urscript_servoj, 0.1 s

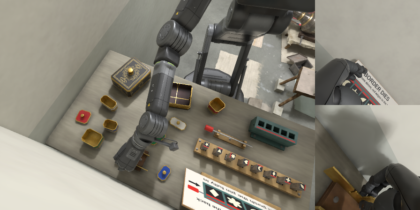R joints 51 25 -29 39 4 -51 20, 648 -464 836, -6 -37 -93, 96 -27 5, 0, tips 15 40 124, 24 53 125, 6 54 125, -10 40 63, -21 39 57. L joints 9 27 12 105 92 -47 34, 504 244 1104, 27 -96 1, -96 -27 -4, 96, tips 15 12 123, 21 -106 124, 4 -106 125, -13 -107 122, -28 -104 102. Torso joints 366. Base. Camera 735 -352 1580, -40 -3 -91, -14 99 3
servoj([0.8844, 0.4294, -0.5140, 0.6749, 0.0626, -0.8847, 0.3558]) # right
rq_move(255) # right
set_thumb([0.015, 0.040, 0.124]) # right
set_index([0.024, 0.053, 0.125]) # right
set_middle([0.006, 0.054, 0.125]) # right
set_ring([-0.010, 0.040, 0.063]) # right
set_little([-0.021, 0.039, 0.057]) # right
servoj([0.1509, 0.4652, 0.2078, 1.8266, 1.6102, -0.8161, 0.5984]) # left
rq_move(0) # left
set_thumb([0.015, 0.012, 0.123]) # left
set_index([0.021, -0.106, 0.124]) # left
set_middle([0.004, -0.106, 0.125]) # left
set_ring([-0.013, -0.107, 0.122]) # left
set_little([-0.028, -0.104, 0.102]) # left
set_torso([0.366])
set_base([0.000, 0.000, 0.0000])

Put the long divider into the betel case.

servoj([0.8820, 0.4369, -0.5107, 0.6991, 0.0679, -0.9031, 0.3501]) # right
rq_move(254) # right
set_thumb([0.016, 0.050, 0.120]) # right
set_index([0.022, 0.048, 0.124]) # right
set_middle([0.005, 0.049, 0.123]) # right
set_ring([-0.010, 0.040, 0.060]) # right
set_little([-0.020, 0.040, 0.055]) # right
set_base([0.000, 0.000, 0.0007])
